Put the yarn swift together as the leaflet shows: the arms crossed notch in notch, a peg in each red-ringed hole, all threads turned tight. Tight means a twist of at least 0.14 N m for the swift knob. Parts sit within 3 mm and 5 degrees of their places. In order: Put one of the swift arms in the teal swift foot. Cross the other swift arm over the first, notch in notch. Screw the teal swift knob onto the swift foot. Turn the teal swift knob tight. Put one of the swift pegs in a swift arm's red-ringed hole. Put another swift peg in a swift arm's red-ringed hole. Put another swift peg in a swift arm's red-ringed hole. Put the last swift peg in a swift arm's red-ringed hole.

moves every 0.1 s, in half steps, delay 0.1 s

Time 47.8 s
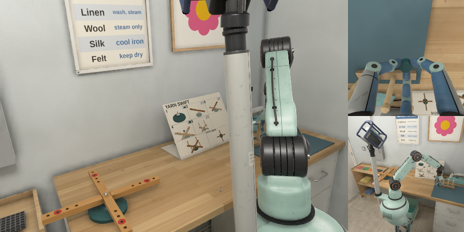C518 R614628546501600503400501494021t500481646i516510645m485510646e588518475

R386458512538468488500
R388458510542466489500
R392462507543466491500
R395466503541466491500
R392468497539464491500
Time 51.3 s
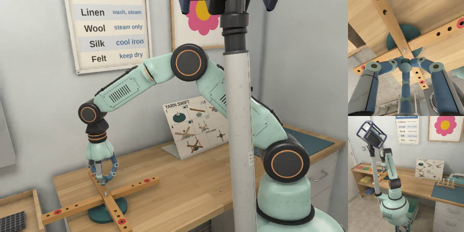C518 R433619441500600500591500458021t500481646i515509645m484509646e511520430

Ri469477473
hold
hold
R500512514
R499524526
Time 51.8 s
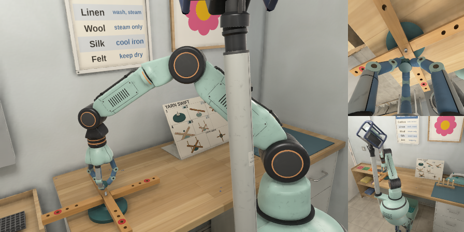C518 R432622441500600500591500458021t500481646i516509645m484509646e510521430

R497526522
R497520512
R500516504
R500514502
R500512500
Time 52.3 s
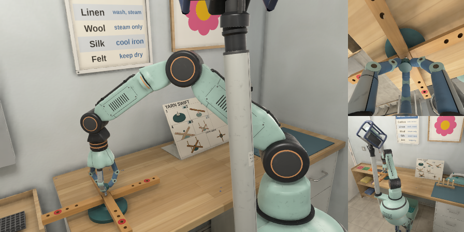C518 R432628445500600500591500458021t500481646i516509645m484509646e508524432

R500510500
R500510500
R500510500
hold
hold
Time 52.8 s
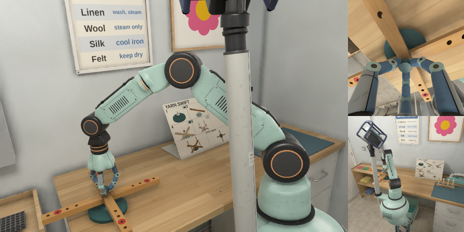C518 R432630445499600500591500458021t500480646i516509645m484509646e507525432

R500496502t500532480i469478474m532475471
R500486502
hold
R500500502
R500508502
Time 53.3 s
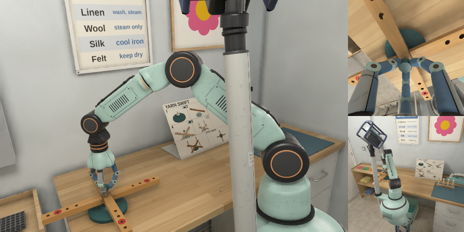C518 R432629445499600500591500458021t500480646i516509645m484509646e508525432

R500508502
R500508500
R500508500
R500508500
hold
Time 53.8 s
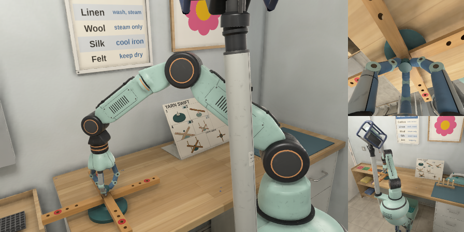C518 R432630445499600500591501458021t500480646i516509645m484509645e507525433

hold
R500498498
R500490498
R500490496
R500498496
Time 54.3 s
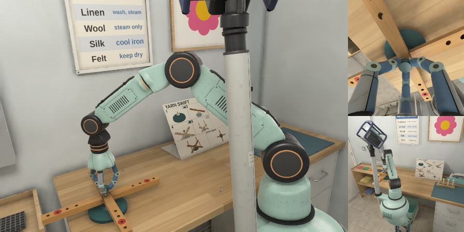C518 R432629445500600500591500458021t500480646i516509645m484509645e507525432

R500506496
R500510498t500533479i470478475m531475472
R500510500
R500508500
R500506500
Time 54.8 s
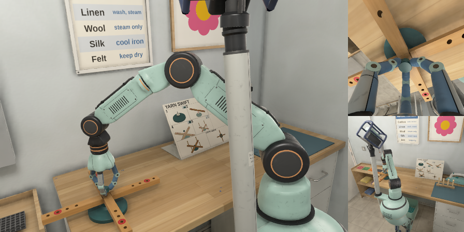C518 R432630444500600500591500458021t500480646i516509645m484509645e507525432

hold
hold
hold
R500502500
R500504500500508500500
R500504500500548500500
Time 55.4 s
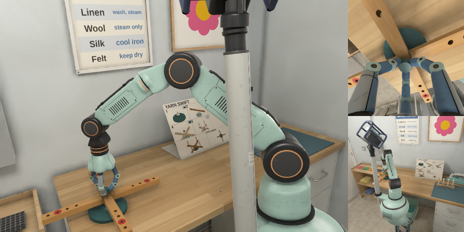C518 R432631444500600500590500457021t500480646i516509645m484509645e507525432

R498502500500594500500
R496502500500616498500
R496502500500618498500
R496502501500620500500
R498502502500620500500
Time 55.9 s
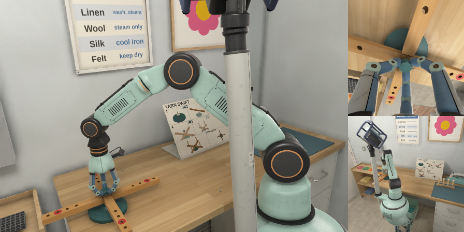C518 R432632444500600500522500403021t500481646i516509645m485509645e506526432

R498502502500618500500
R496502501500620500500
R498502504500616500500
R498502504500616500500
R498502504500618500500
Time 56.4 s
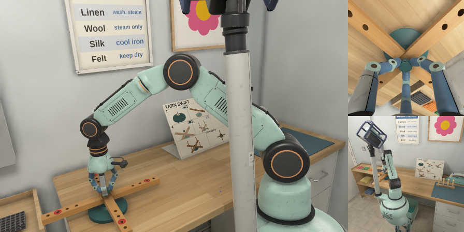C518 R432632444500600500423500437021t500480646i516508645m485509645e506526432

R500500504500620502500
R500500504500620502500m530474473
R500502504500618502500
R500502504500618500500
R501500504500620500500
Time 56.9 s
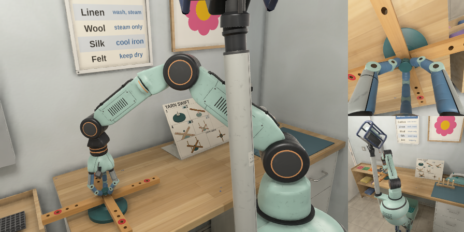C518 R431632445500600500409500542021t500480646i516508645m485509645e506526432

R501500504500618500500
R502502502502618500500
R502500502502618500500
R502500502502620502500
R502502500502618502500
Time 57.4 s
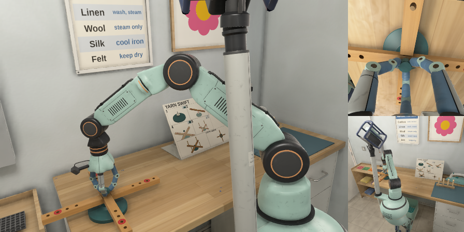C518 R432632445500600500496500600021t500480646i516508645m485509646e506526433

R502500500500620500500
R502500500500620500500
R502502500502618500500
R500500498502618498500
R500500498500612498500
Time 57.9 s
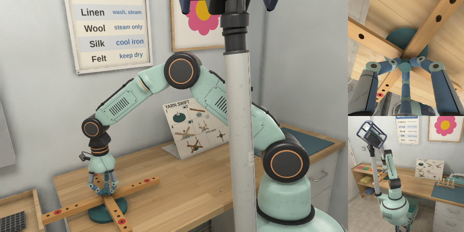C518 R432632445499600500588500547021t500480646i516508645m484509646e507526433

R500500500500570500500
hold
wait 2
R500500500500500500500t500518491i484488490m518487489
Rt500499500i499500500m501500500
Rt500498500i502501500m498501500
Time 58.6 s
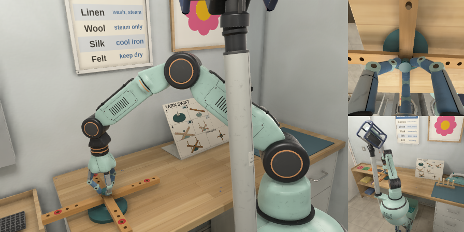C518 R432632445499600500600501507022t500480646i516509646m484509646e507526432

Rt500496500i503502500m497501500
Rt500493500i506504500m493504500
Rt500493500i507504500m492504500
Rt500496500m494503500
Rm498501500
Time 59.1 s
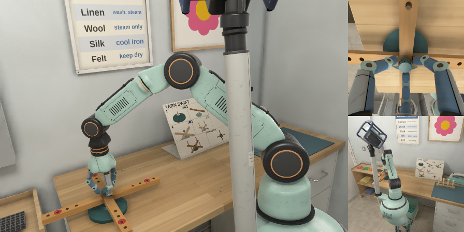C518 R432632445500600500600500507039t500471647i523513646m476513646e507526432

R500500500500474500500t500501500i501501501
R498500500500426500500
R498500500500392500500
R500500500500382500500
R500498500500382500500
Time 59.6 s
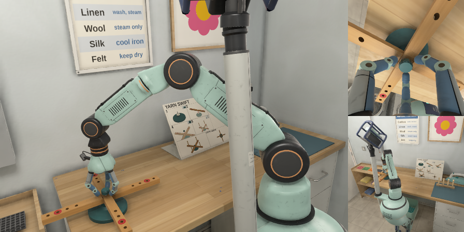C518 R432632445500600500579500561041t500472647i525514647m475514646e507526432

R500498500500384500500
R498498502500380500500
R498500502500380500500
R500500500500380498500
R500500500500380498500
